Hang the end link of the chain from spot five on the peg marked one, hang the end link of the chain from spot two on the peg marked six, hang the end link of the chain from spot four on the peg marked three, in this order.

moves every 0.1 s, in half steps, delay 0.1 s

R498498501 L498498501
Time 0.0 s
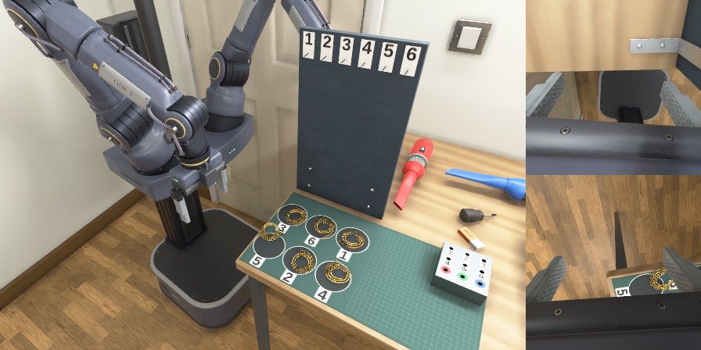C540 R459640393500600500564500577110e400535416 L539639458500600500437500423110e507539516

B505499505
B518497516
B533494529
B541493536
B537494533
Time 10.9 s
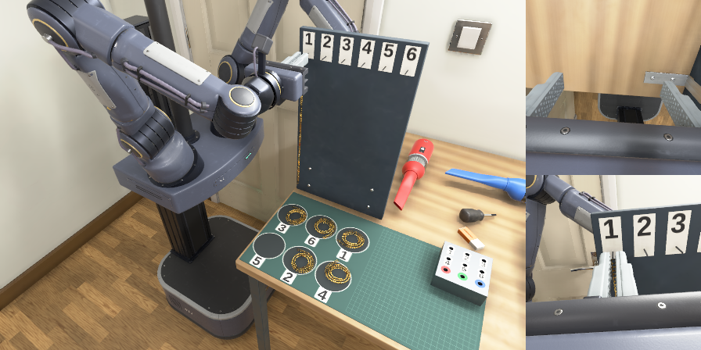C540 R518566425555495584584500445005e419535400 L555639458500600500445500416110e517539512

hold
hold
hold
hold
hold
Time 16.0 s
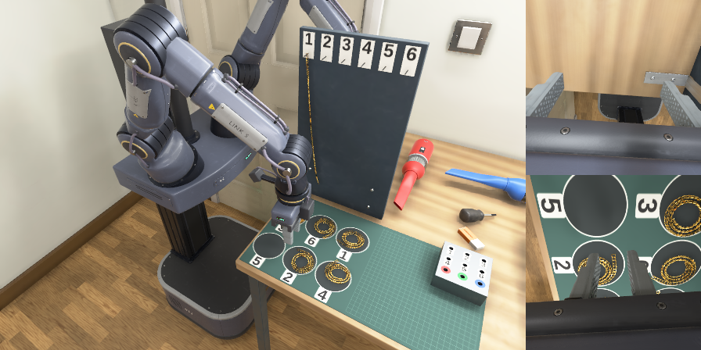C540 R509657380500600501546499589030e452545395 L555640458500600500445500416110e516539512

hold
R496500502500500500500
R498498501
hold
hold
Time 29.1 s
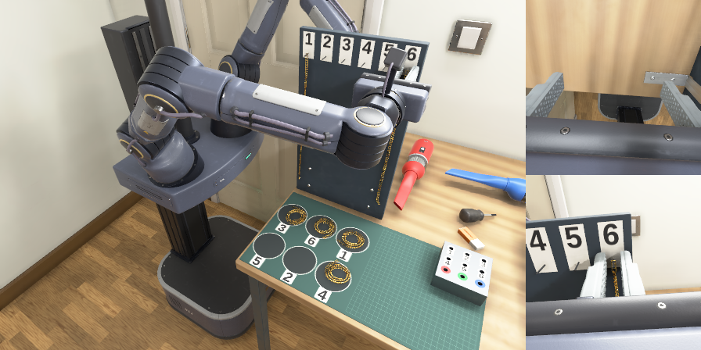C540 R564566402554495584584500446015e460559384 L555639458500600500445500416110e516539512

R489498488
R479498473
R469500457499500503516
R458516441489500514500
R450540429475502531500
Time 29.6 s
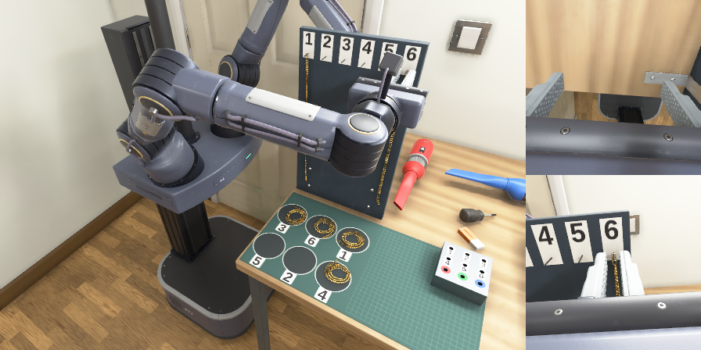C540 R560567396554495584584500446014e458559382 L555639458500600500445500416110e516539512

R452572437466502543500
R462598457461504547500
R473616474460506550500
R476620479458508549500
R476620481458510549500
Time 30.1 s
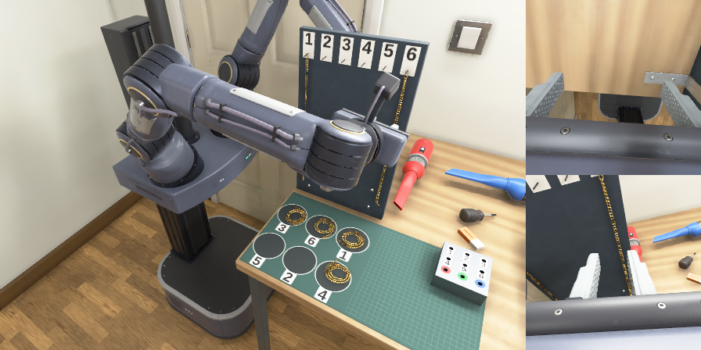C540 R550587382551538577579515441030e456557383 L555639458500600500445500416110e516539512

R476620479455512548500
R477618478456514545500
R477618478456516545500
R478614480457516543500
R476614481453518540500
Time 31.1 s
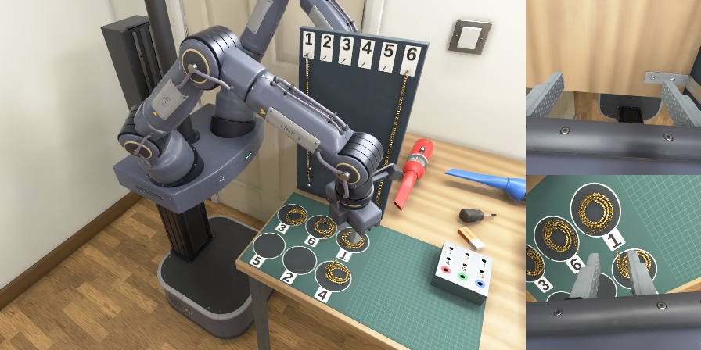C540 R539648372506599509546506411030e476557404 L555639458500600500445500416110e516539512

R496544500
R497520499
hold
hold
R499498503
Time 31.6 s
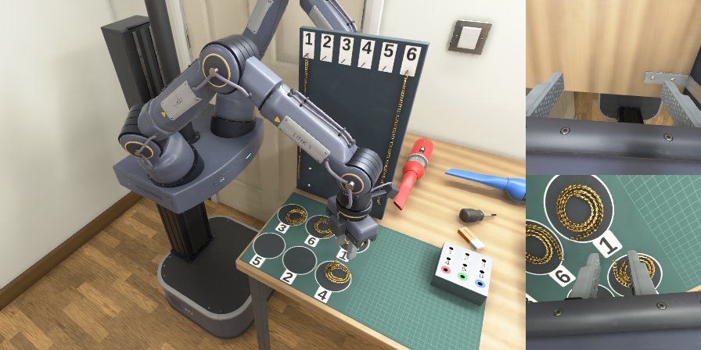C540 R539659371500600500543500410030e481561408 L555639458500600500445500416110e516539512

hold
hold
R499498503
hold
hold
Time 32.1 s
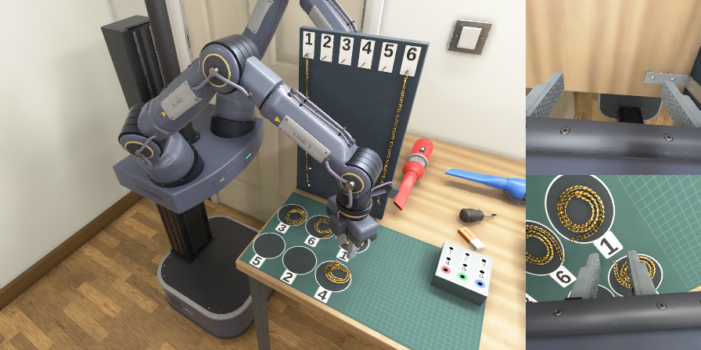C540 R539659372500600501543500410030e481561408 L555639458500600500445500416110e516539512

hold
hold
hold
hold
hold
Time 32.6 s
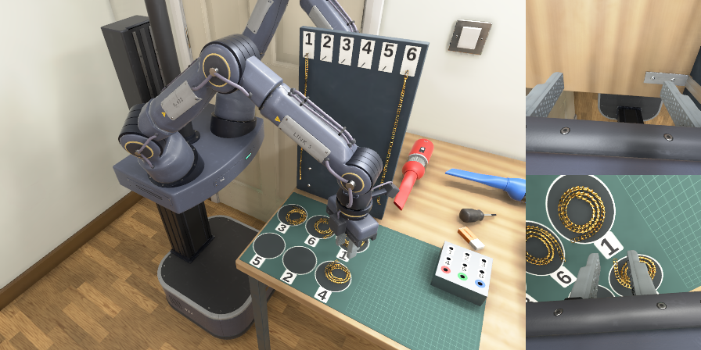C540 R539659372500600501543500410030e481561408 L555639458500600500445500416110e516539512

hold
hold
hold
hold
hold
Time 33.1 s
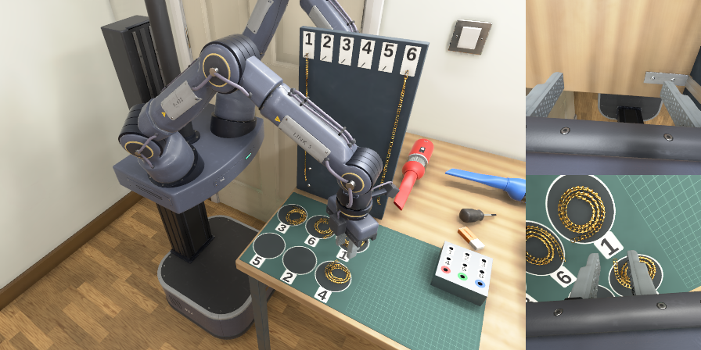C540 R539659372500600501543500410030e481561408 L555639458500600500445500416110e516539512

hold
hold
hold
hold
hold
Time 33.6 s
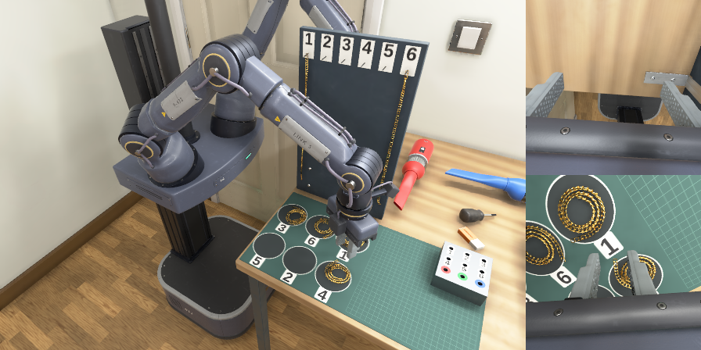C540 R539659372500600501543500410030e481561408 L555639458500600500445500416110e516539512

hold
hold
R498506501498500501479
R497514499
R497520499500500500500
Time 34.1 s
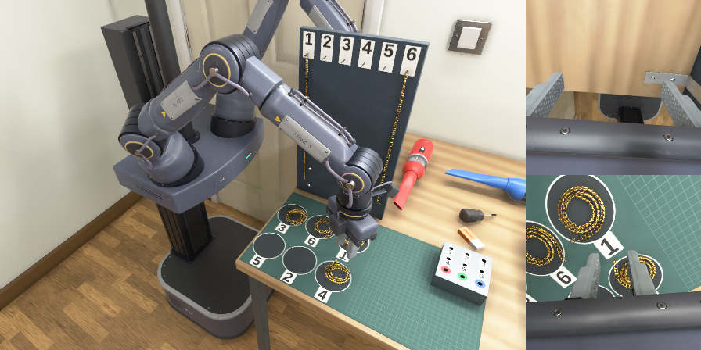C540 R539659372500600500543500410030e481561408 L555639458500600500445500416110e516539512

R496522497
R496520500
R496516500
R496512500
R495512498
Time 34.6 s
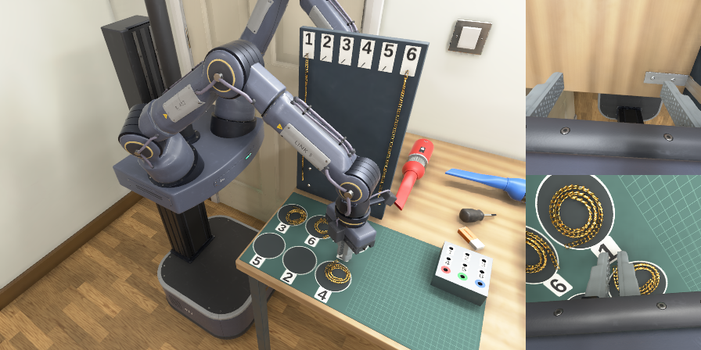C540 R539665371500600500543500410009e483564407 L555639458500600500445500416110e516539512

R492506497
R488502495
R486500494
R486500494
R489500497
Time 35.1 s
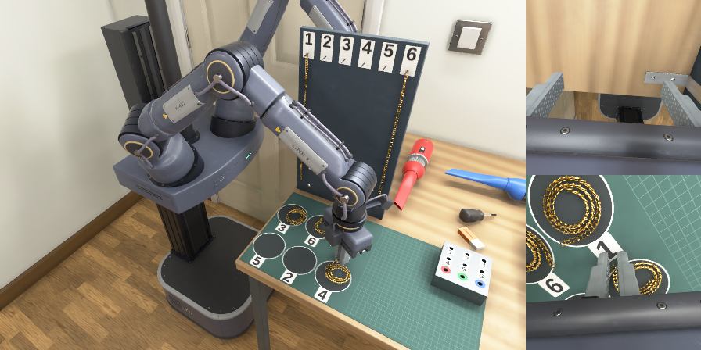C540 R537666370500600500543500410009e483564406 L555639458500600500445500416110e516539512

hold
hold
R496500500500500500491
hold
hold
hold
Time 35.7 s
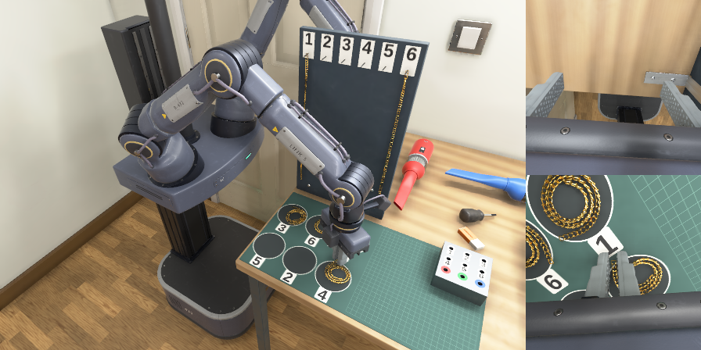C540 R536666370500600500543500410008e482563406 L555640458500600500445500416110e516539512

hold
hold
R498488501
R497472499502500499500
R499446498506498495500
R499424498513494491500
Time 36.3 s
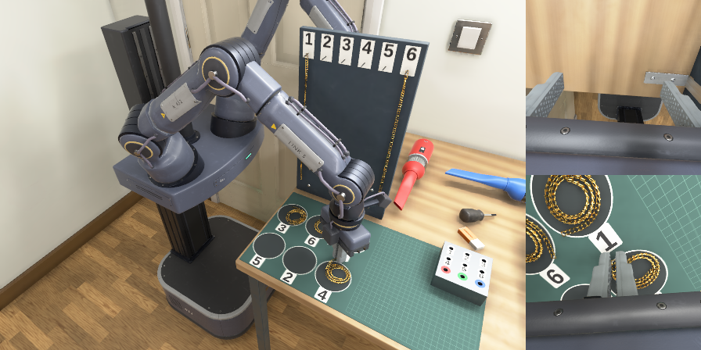C540 R536663370500600501543501410005e481562406 L555640458500600500445500416110e516539512

R498402496523490484500
R495392496531488477500
R496386493535486475500
R497384495535486473500
R498384496534486471500
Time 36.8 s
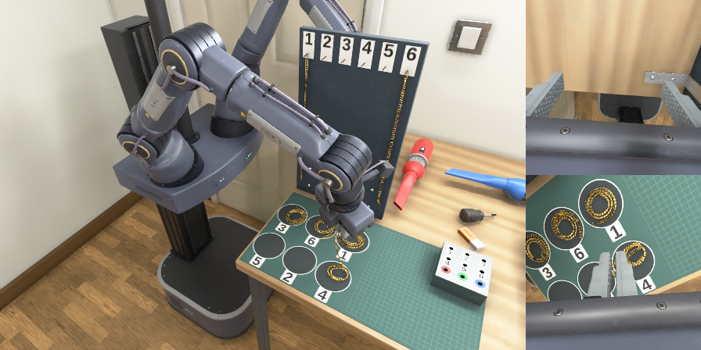C540 R536637368516595525553513416005e467553398 L555639458500600500445500416110e516539512

R496384497534486471500
R496384497534486471500
R497384495534488469500
R498382496533488467500
R496378497534488465500
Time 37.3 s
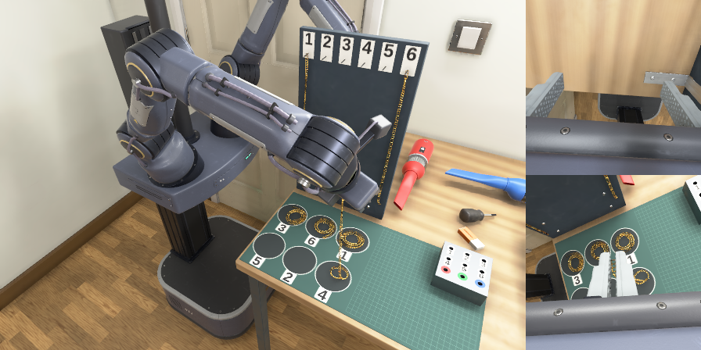C540 R535606367536576554567520428005e456552388 L555639458500600500445500416110e516539512

R496378500534490465500
R497380506534490465500
R493384526534492465500
R490396550533492463500
R484424578531494464500
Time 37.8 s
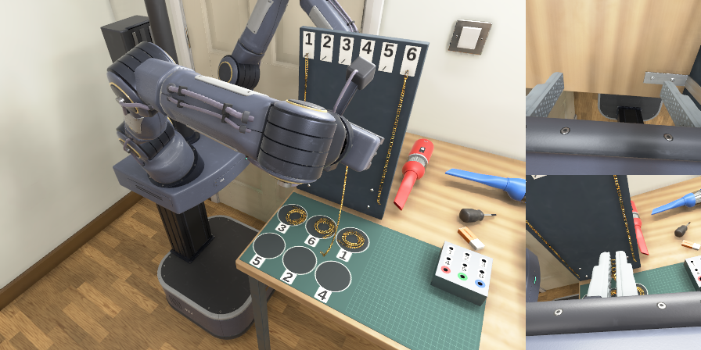C540 R534575369550543575578515440005e450555381 L555640458500600500445500416110e516539512

R483452599531496464500
R482478604528498467500
R483492599523498470500
R489500591520498474500
R497502585518498477500
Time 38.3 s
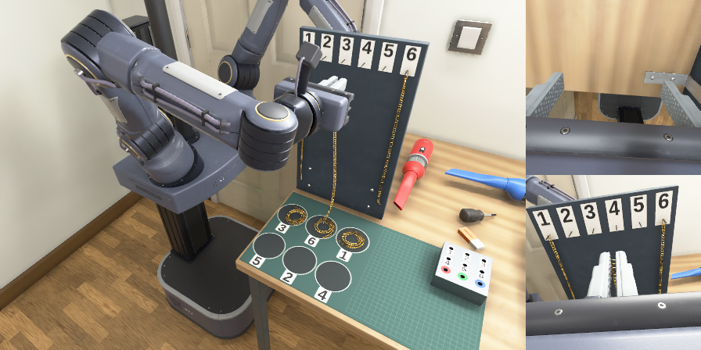C540 R530566394555507583583504445005e435545387 L555639458500600500445500416110e517539512

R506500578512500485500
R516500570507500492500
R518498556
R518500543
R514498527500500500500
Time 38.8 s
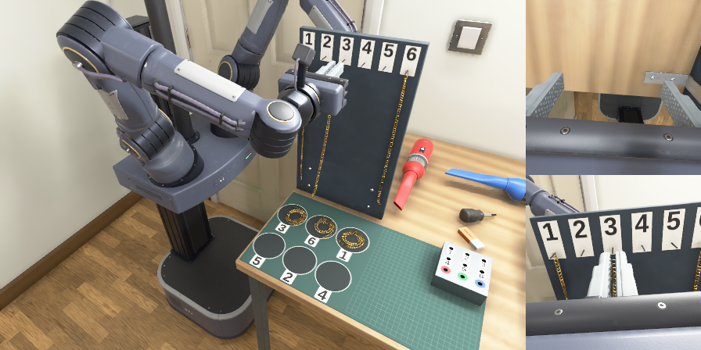C540 R533566410554495584584500445005e433542390 L555639458500600500445500416110e517539512

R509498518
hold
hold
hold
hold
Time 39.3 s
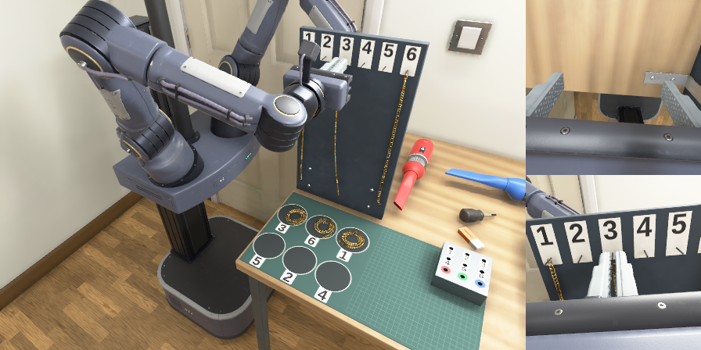C540 R535566414554495584584500445005e434542390 L555639458500600500445500416110e517539512

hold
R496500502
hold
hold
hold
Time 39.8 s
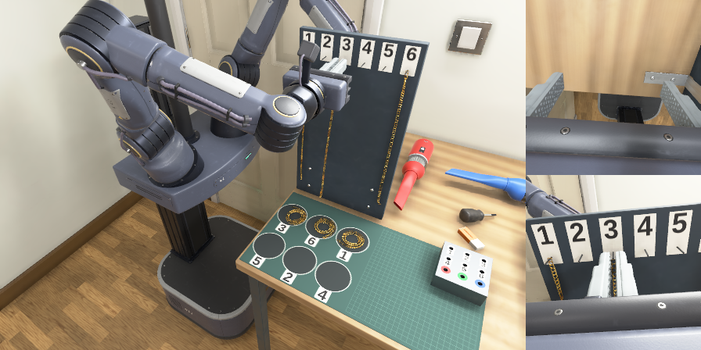C540 R535567414554495584584500445005e434542390 L555639458500600500445500416110e516539512

hold
hold
hold
hold
hold
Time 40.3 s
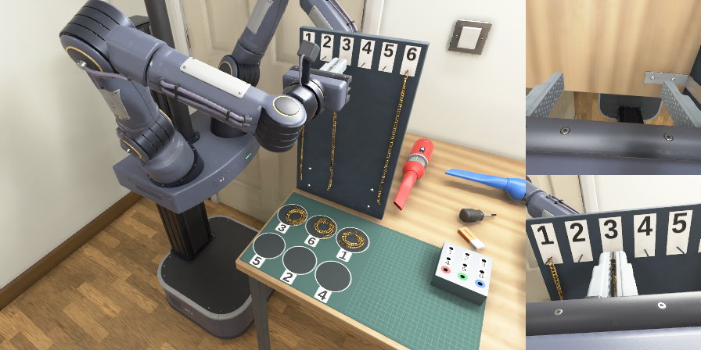C540 R535567414554495584584500445005e434542390 L555639458500600500445500416110e517539512

hold
hold
hold
hold
hold
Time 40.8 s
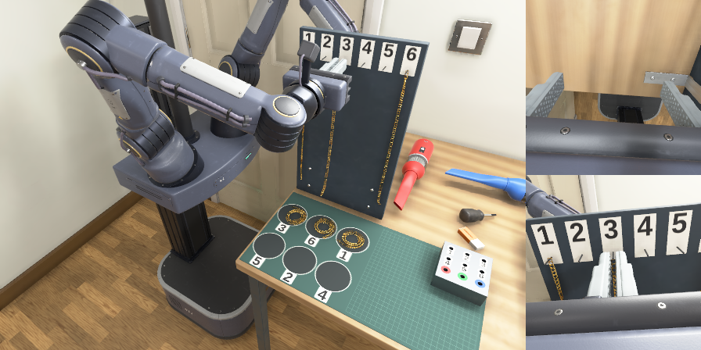C540 R535567414554495584584500445005e434542390 L555639458500600500445500416110e517539512

hold
hold
hold
hold
hold
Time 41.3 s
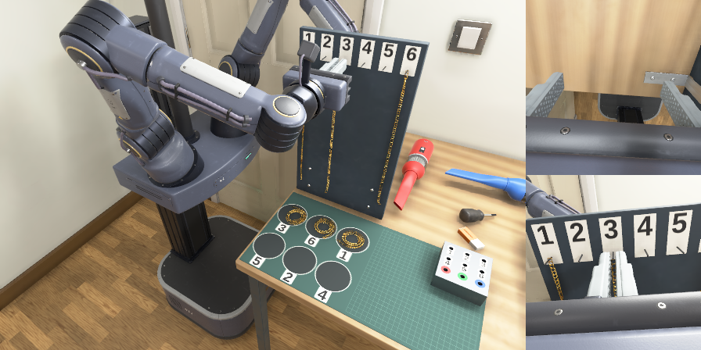C540 R535567414554495584584500445005e434542390 L555639458500600500445500416110e517539512

hold
R500498504
R502498508
R503498510
R503498510
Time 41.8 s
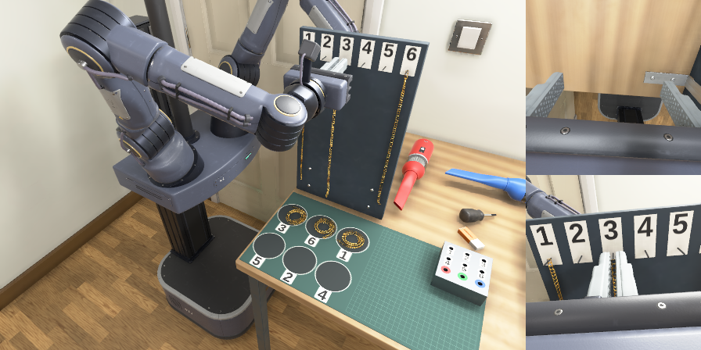C540 R536566415554495584584500446005e434542390 L555639458500600500445500416110e517539512

R504498512
R506498515
R506498515
R505498513
R503500510
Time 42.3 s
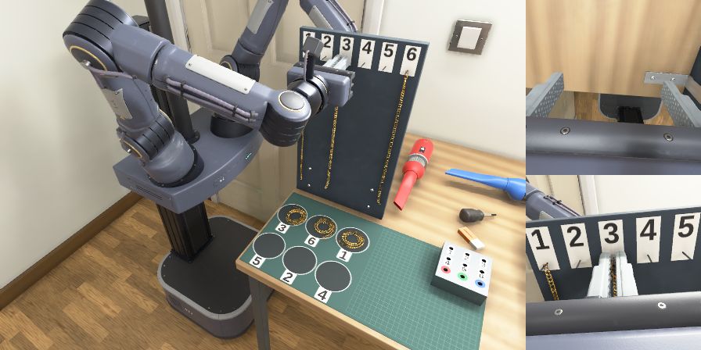C540 R537566418554495584584500446005e435542391 L555639458500600500445500416110e517539512

hold
R499498503
hold
R498498501
hold
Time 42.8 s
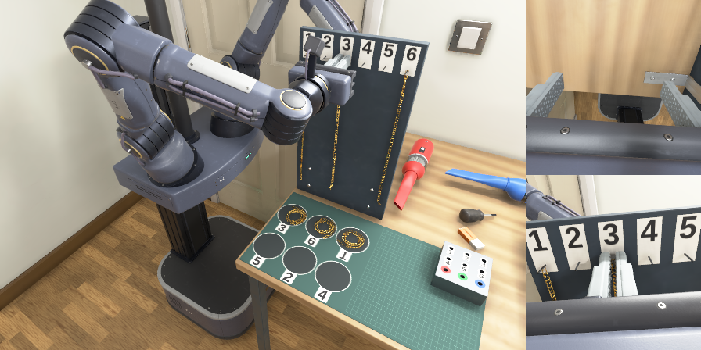C540 R538566419554495584584500445005e435542391 L555639458500600500445500416110e517539512

hold
hold
hold
hold
hold
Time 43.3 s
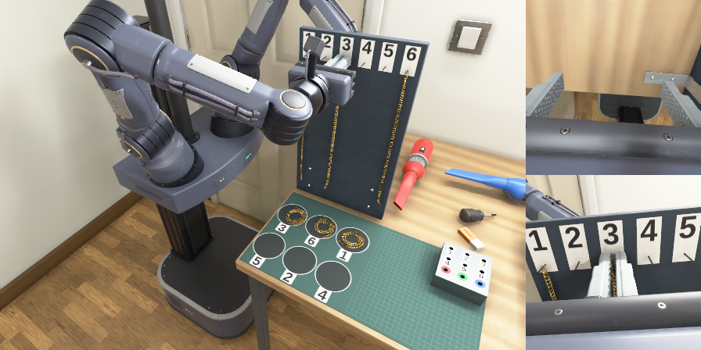C540 R538566418554495584584500445005e435542391 L555639458500600500445500416110e517539512

hold
R498498501500500500510
R498498501500500500509
hold
hold
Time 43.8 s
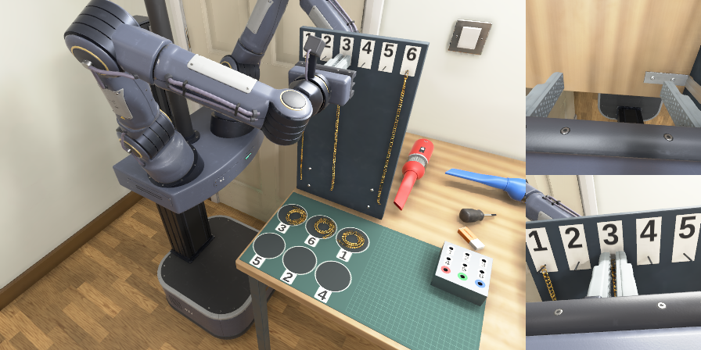C540 R538566418554495584584500445005e435542391 L555639458500600500445500416110e517539512

hold
hold
R496498500
R491498491
R482500478e496498502
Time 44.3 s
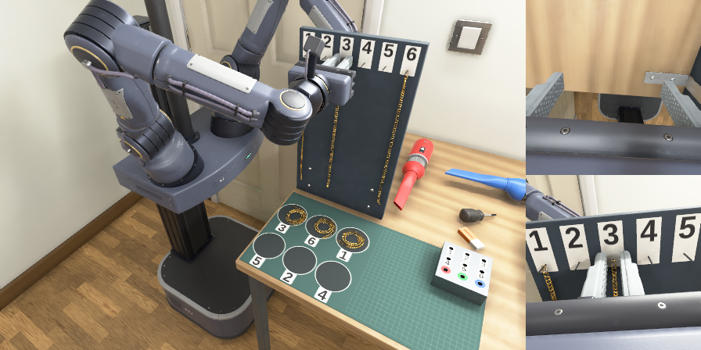C540 R537566418554495584584500446014e435542391 L555639458500600500445500416110e517539512

R473500460
R460498444499500498526
R449498423
R447498424500500500500
R460500444
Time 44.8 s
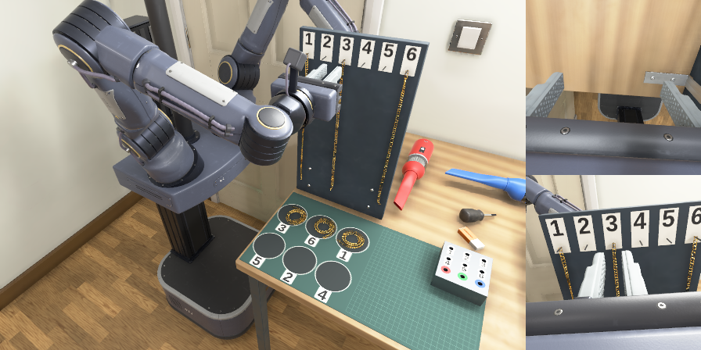C540 R528566404555495583584500445026e431542390 L555639458500600500445500416110e517539512

R476500467
hold
hold
R497498504
hold
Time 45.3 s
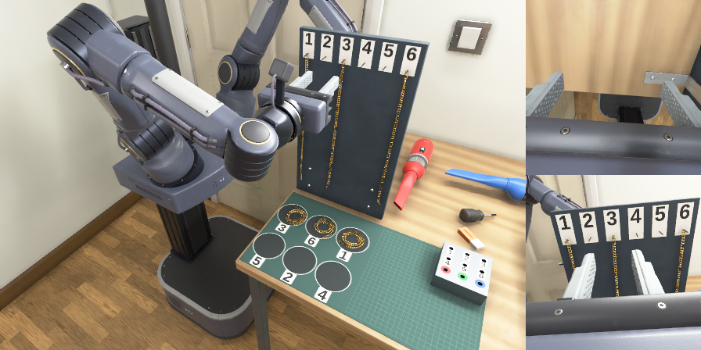C540 R524566397555495584584500445040e430543388 L555639458500600500445500416110e517539512

hold
hold
hold
hold
hold
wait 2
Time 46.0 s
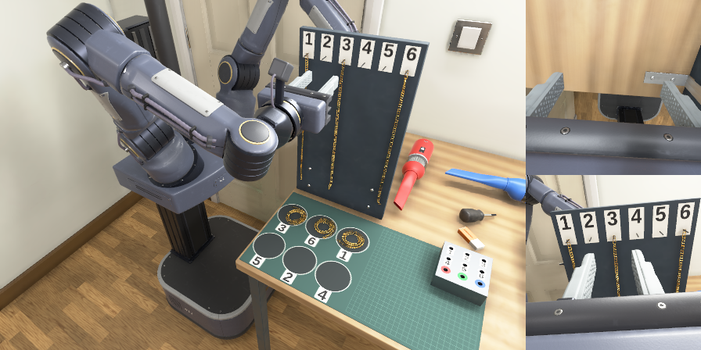C540 R524566397555495584584500445040e430543388 L555639458500600500445500416110e517539512

hold
hold
hold
hold
hold
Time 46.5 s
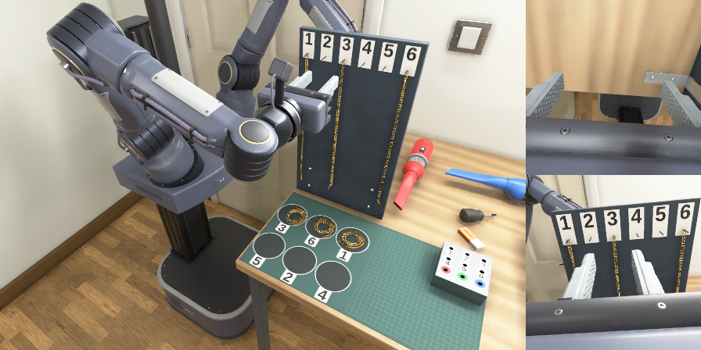C540 R524566397555495584584500445040e430543388 L555639458500600500445500416110e517539512

hold
hold
hold
hold
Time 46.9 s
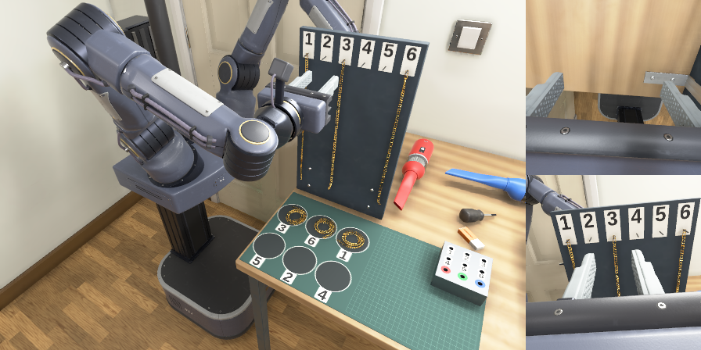C540 R524566397555495584584500445040e430543388 L555639458500600500445500416110e517539512

hold
hold
hold
hold
hold
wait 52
done
